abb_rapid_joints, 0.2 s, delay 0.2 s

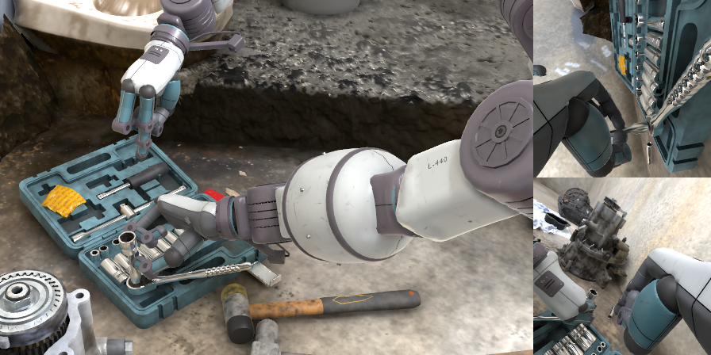R joints 93 38 -84 77 -40 15 91, 820 -47 219, 20 36 -91, 42 81 41, 0, tips 30 55 100, 26 60 154, 8 54 93. L joints 77 23 -82 65 -63 -39 57, 838 78 89, 79 37 -48, -48 87 -12, 0, tips 24 -45 133, 27 -68 136, 9 -56 79. Torso joints 73. Camera 699 934 856, -7 -81 -58, -100 6 3
T_ROB_R: MoveAbsJ [93.1,37.9,-84.0,76.9,-39.9,15.1,90.6], vmax, fine, tool0;
T_ROB_R: g_MoveTo 0.0;
T_ROB_R: Set_thumb [29.7,54.5,99.8];
T_ROB_R: Set_index [25.7,60.0,153.7];
T_ROB_R: Set_middle [8.4,54.5,92.8];
T_ROB_L: MoveAbsJ [77.0,23.4,-82.1,65.5,-62.7,-39.1,57.3], vmax, fine, tool0;
T_ROB_L: g_MoveTo 0.0;
T_ROB_L: Set_thumb [24.0,-45.0,133.4];
T_ROB_L: Set_index [27.5,-68.0,135.7];
T_ROB_L: Set_middle [8.6,-55.7,78.7];
Set_torso [72.6];

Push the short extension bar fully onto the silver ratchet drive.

T_ROB_R: MoveAbsJ [85.7,40.4,-74.6,78.3,-37.1,15.5,84.6], vmax, fine, tool0;
T_ROB_R: Set_thumb [29.7,55.1,99.8];
T_ROB_R: Set_index [25.8,59.1,153.5];
T_ROB_R: Set_middle [8.3,54.4,93.1];
T_ROB_L: MoveAbsJ [77.0,23.3,-82.1,65.2,-63.0,-39.1,57.7], vmax, fine, tool0;
T_ROB_L: Set_thumb [26.8,-54.9,128.5];
T_ROB_L: Set_index [29.3,-58.9,129.9];
T_ROB_L: Set_middle [8.6,-55.7,78.2];
